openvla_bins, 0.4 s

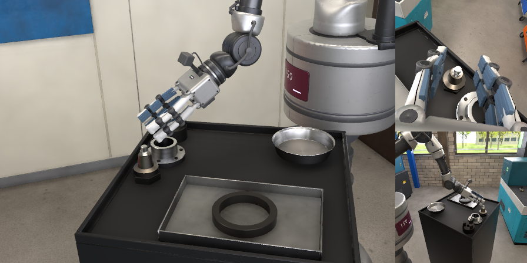R -96 -18 1054, -76 65 -4, -39 -40 83, 54. Camera 1587, -4 -89 -45

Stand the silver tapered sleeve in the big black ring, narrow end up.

113 152 133 128 128 128 115
